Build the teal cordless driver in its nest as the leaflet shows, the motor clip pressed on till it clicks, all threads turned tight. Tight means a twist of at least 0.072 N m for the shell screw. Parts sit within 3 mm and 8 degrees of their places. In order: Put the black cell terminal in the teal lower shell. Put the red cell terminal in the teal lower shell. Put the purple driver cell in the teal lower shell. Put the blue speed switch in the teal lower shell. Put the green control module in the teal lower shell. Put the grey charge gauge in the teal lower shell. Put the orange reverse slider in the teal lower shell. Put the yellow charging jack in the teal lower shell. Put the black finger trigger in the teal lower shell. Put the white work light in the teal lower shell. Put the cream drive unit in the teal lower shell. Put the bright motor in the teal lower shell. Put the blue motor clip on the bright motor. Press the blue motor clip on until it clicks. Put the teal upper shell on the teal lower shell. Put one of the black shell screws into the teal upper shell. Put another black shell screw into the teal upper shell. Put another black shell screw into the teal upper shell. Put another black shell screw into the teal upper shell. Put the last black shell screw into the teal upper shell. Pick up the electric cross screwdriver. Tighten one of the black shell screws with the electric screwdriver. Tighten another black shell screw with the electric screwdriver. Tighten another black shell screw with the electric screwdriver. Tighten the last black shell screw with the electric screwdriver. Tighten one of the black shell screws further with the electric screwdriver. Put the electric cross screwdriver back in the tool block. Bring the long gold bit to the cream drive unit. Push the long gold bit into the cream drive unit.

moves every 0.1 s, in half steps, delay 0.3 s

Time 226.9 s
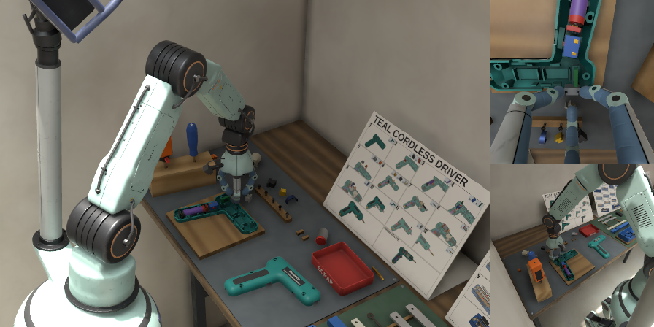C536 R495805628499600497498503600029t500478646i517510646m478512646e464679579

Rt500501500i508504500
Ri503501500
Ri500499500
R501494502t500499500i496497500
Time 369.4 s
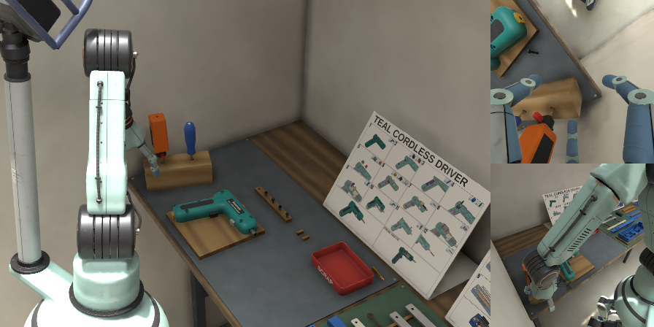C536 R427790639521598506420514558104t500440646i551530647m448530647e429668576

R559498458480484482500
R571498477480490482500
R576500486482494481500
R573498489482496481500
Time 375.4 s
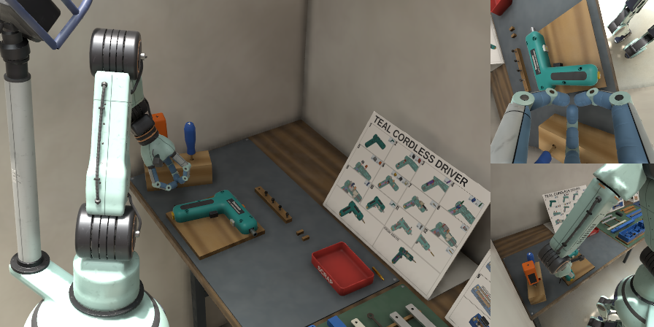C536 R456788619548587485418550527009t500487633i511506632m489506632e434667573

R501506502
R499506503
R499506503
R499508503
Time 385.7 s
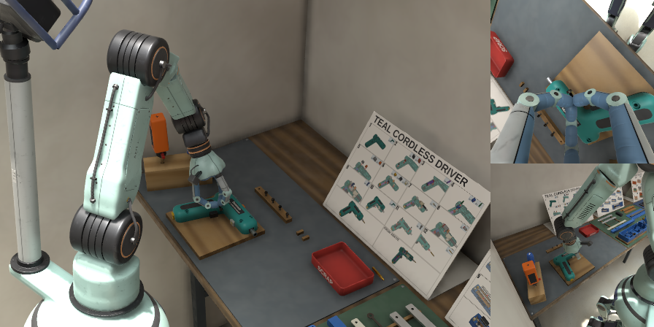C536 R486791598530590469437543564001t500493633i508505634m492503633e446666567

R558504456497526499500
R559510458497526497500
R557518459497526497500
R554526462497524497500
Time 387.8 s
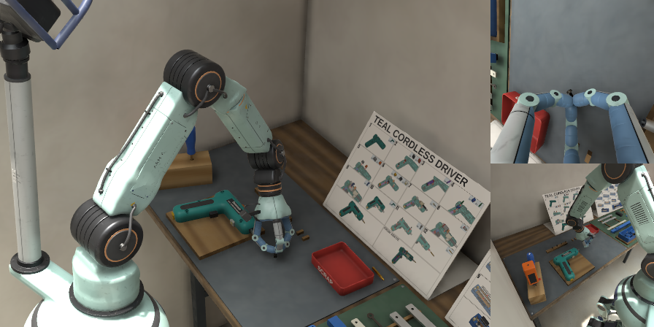C536 R521807571511587452481550585001t500493633i508505634m492503633e474680571

R498516501
R498512501
R501508502
hold
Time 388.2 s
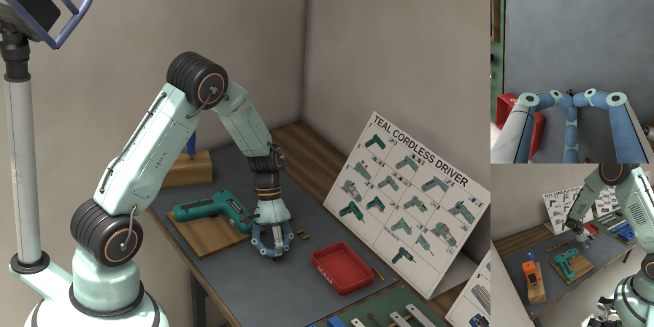C536 R520810571511586451481550584001t500493633i508505634m492503633e475682573

R500502500
hold
hold
hold
R500502500
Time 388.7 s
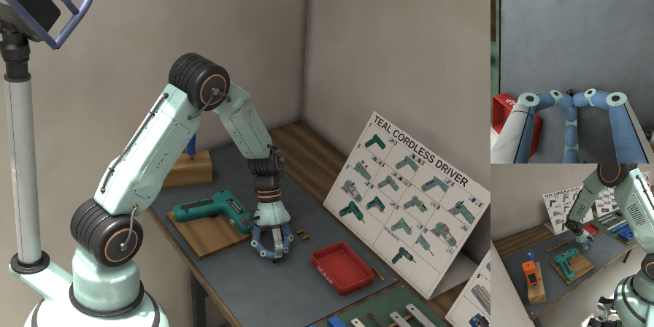C536 R520812572511586451481550584001t500493633i508505634m492503633e476683574

R500504500
R500504500
R501504502
R501506502
R500500500
hold
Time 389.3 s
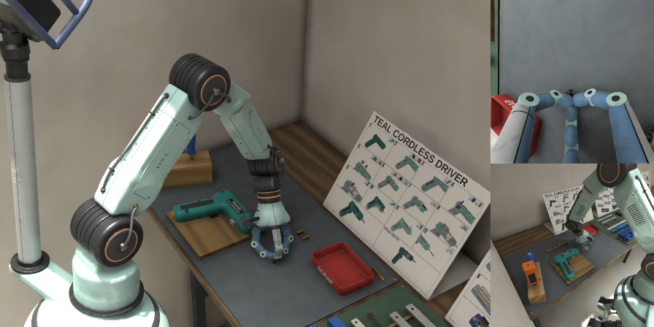C536 R520812572511586451481550584001t500493633i508505634m492503633e476684574

hold
hold
hold
hold
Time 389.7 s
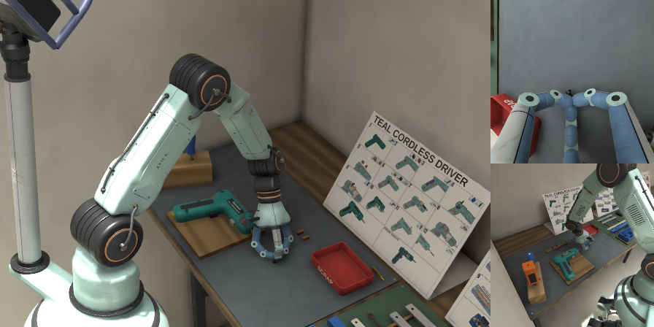C536 R520812572511587451481550584001t500493633i508504633m491503633e476684574

hold
Rt500500499i497499498m503500498
Rt500497500i500500499m500502499
Rt500494500i503502499m497504499
hold
Ri503502500m497503500
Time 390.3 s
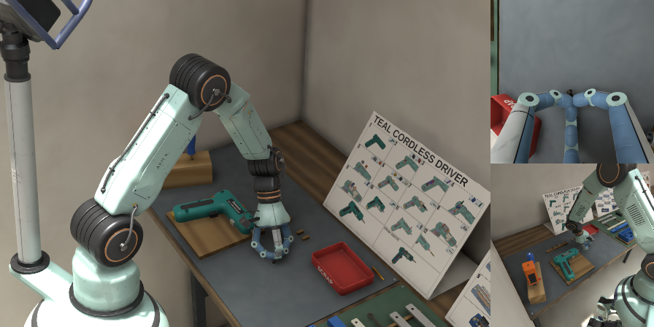C536 R520812572511586451481550584001t500492633i508504633m491503633e476684574

hold
hold
hold
hold
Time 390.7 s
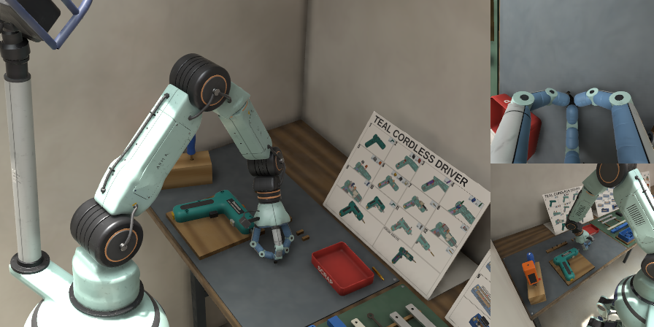C536 R520812572511586451481550584010t500487633i511506632m489507632e476684574

R500494500t500501500i499500500m501499500
R500486500501504497500
R499480498506520489500
R499480498512538481500
R499484498518556474500
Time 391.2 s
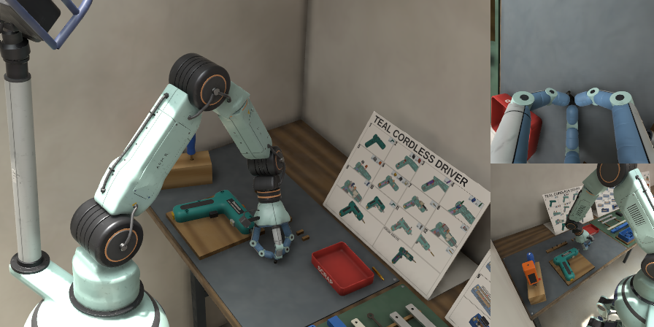C536 R520811572511587451481550584010t500487633i511506633m489507632e476684574

R501488497523568470500
R501490497525574469500
R500490500523574472500
R499492498522574474500
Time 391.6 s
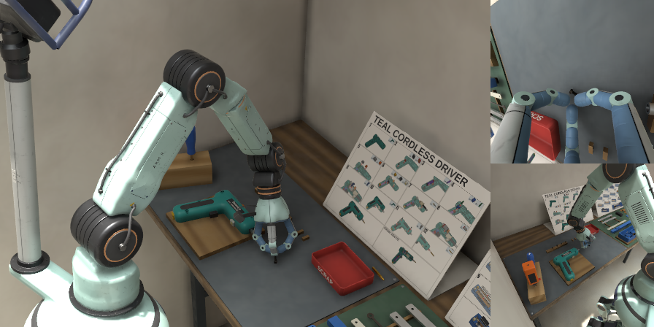C536 R520808572510590457518541589009t500488633i511506632m489506632e474680571

R501492497523576476500
R501490497524578478500
R500490496523578481500
R499492496522578485500
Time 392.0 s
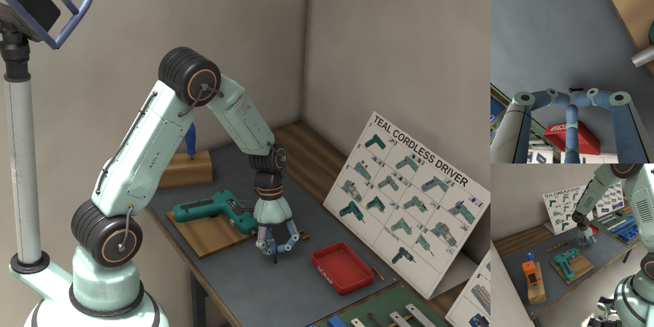C536 R520806571509594468570517569009t500488633i511506632m489506632e472676566

R499492498522578485500
R501492497521578488500
R501490497520578490500
R501490497521580492500
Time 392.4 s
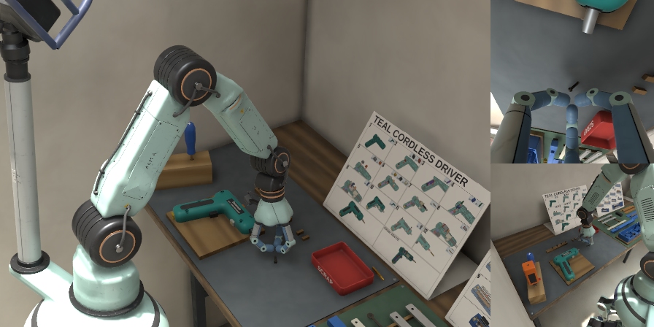C536 R520804571507598480598497517009t500488633i511506632m489506632e470672561

R499492498521580494500
R499494496521578498500
R501496497520580501500
R501498497519580504500
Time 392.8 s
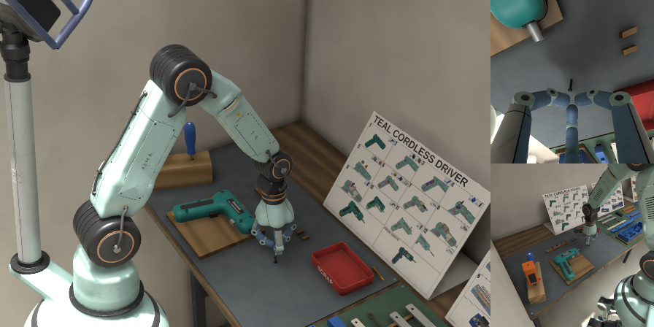C536 R520802571506599492590491457009t500488633i511506632m489506632e468670557

R499500498519578504500
R499500498517580506500
R501502497518580508500
R501504497517578511500
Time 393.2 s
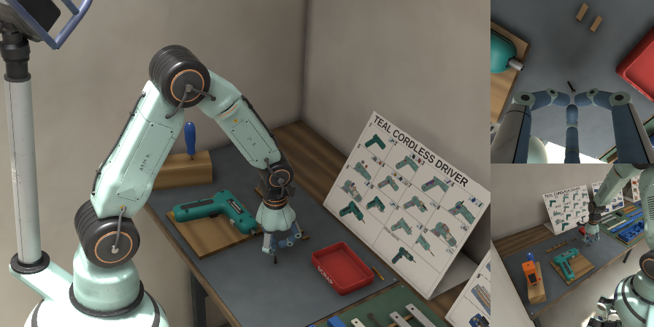C536 R520801571503600504549501413009t500488633i511506632m489506632e468669553

R499504496518578514500
R499504496519578516500
R499504498517580517500
R501504497516578520500
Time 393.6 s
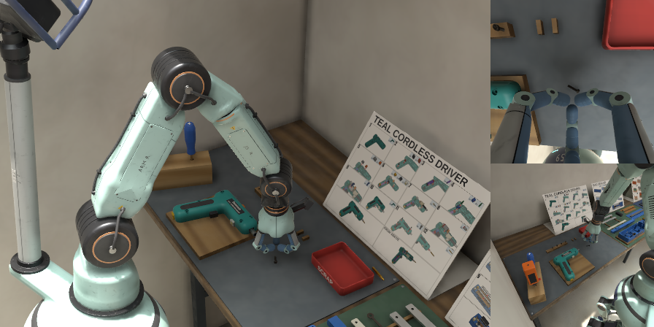C536 R520802571502599515490515402009t500488633i511506632m489506632e469668551

R501504497516578524500
R499504498516576526500
R499506498517576528500
R499506496516574530500
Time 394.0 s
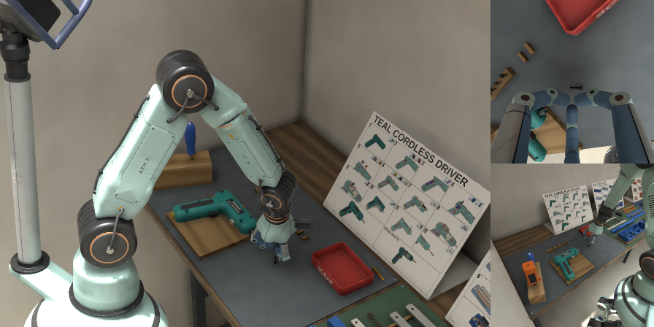C536 R520803570501596527434521428009t500488633i510506632m489506632e471669549

R500504496514574531500
R501504497515572533500
R499504498513568534500
R502504499512558532500
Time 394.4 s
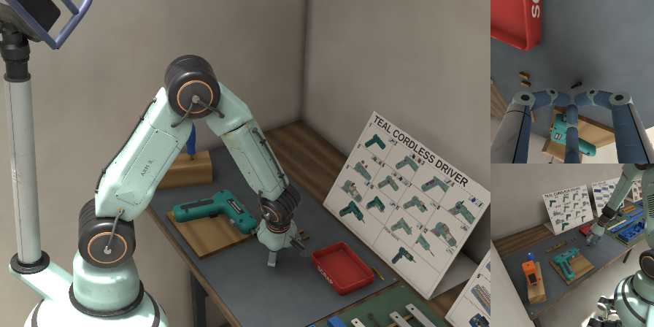C536 R519804570499593538403508479009t500488633i510506632m489506632e474670546

R502504499510548526500
R499502498507534519500
R499502498505522513500
R500500500503510507500
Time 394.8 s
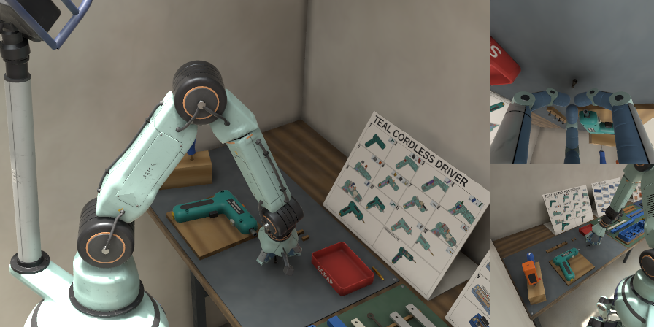C536 R520804570498588547405484526009t500488633i510506632m489506632e478672544

hold
R500500500
hold
hold
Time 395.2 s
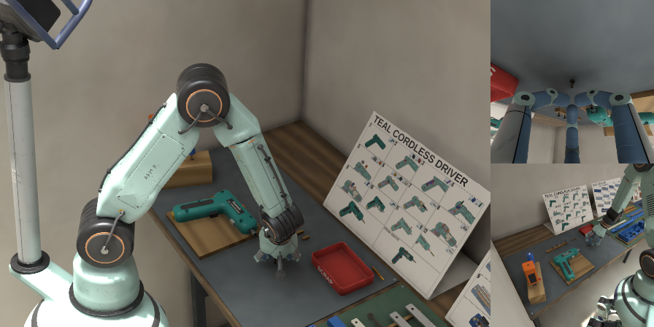C536 R520805570498586550412475539009t500488633i510506632m489506632e480673543

R499504503
R500508504
R500516506500502500500
R500522506
R500524504500502500500
R500522504
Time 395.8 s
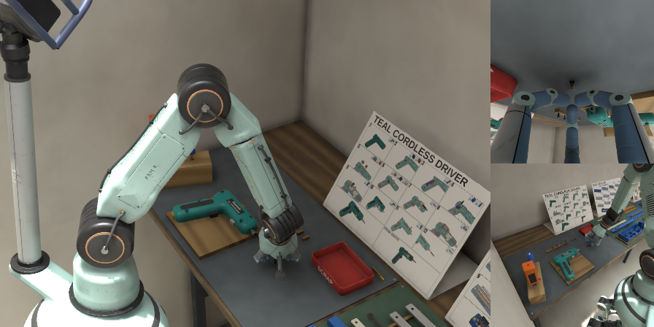C536 R519805571498586550411475539009t500488633i510506632m489506632e480674543

R499516503
R500510500
hold
hold
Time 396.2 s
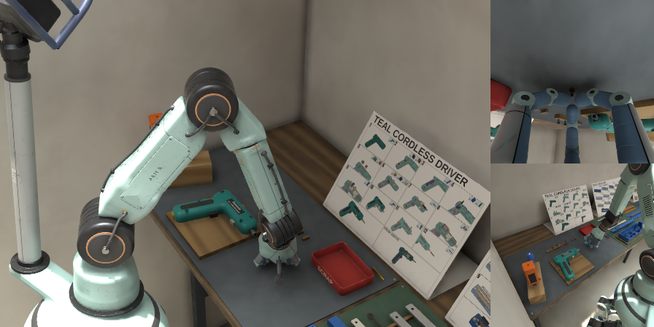C536 R519810572498586550412475540009t500488633i510506632m489506632e484677544

hold
R500502500
R500504500
R500506500
R500508500
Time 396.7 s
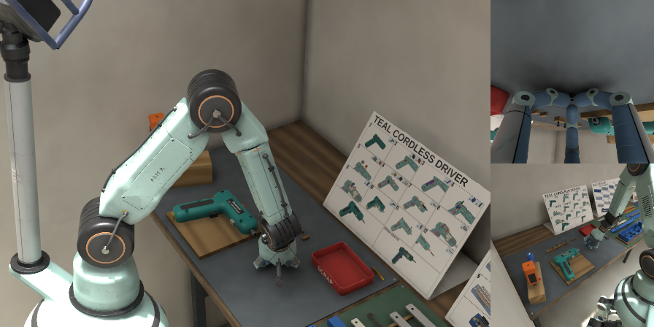C536 R519812572498586550412475540009t500488633i510506632m489506632e485678544

R500508500
R500500500i501499500
Rt500499501
Rt500499501i502499501
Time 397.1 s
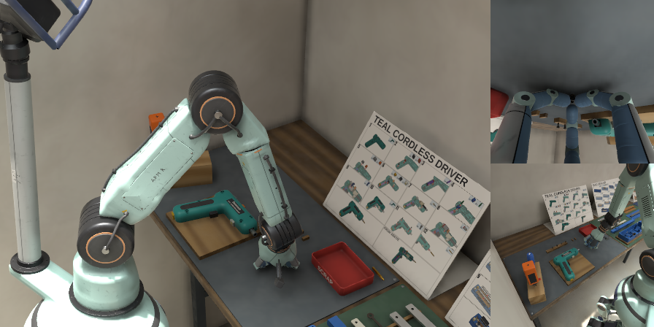C536 R519813572498586550412475540008t500488632i510507632m489506632e486678545

hold
hold
hold
Ri501500500m504498500
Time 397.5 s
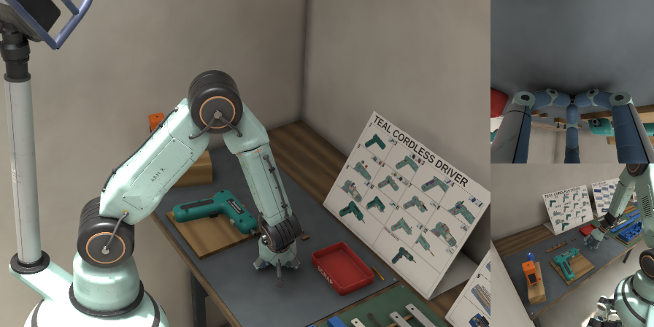C536 R519812572498587550412475540008t500488633i510506632m489506632e485678545

hold
Rm504498500
Rm504498500
Rt500501499i499499499m501500499
Rt500502499i498498499m502499498
hold
